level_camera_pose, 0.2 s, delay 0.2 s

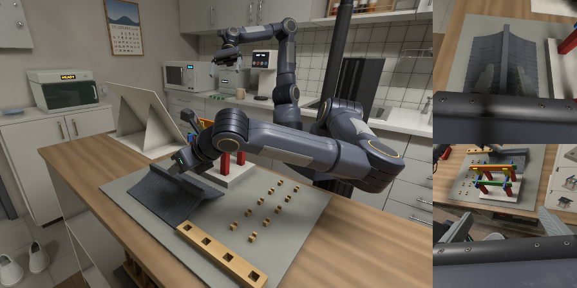R 34 67 974, -17 66 -74, -91 19 38, 110. L -99 284 512, -57 66 49, 66 0 76, 37. Base. Camera 1269, 0 38 92, 100 -1 0
R509517494483566426409519538110 L475571378443566549566500576037 B500500500

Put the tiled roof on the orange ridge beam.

R509517494483565426409519538110 L471579382443566549565500576037
